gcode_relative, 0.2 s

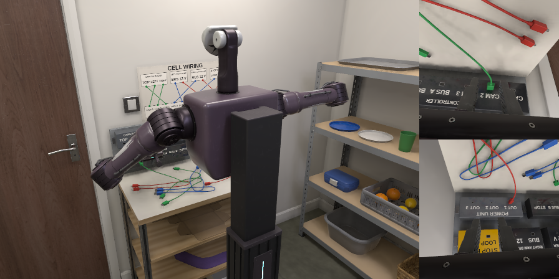R 487 -359 214, 75 14 -65, -19 98 0, 26. L 583 154 127, 63 -2 -78, 2 100 -1, 31. Base. Camera -789 545 792, 82 -45 -36, -49 -87 -2

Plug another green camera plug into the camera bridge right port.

T1 G91 G1 X-0.6 Y-2.7 Z-0.4 A0.3 B0.1 C0.0 S25.7
T2 G91 G1 X-0.8 Y-2.0 Z0.6 A0.1 B0.0 C0.0 S30.7
M100 (base) -1.4 -35.7 0.1
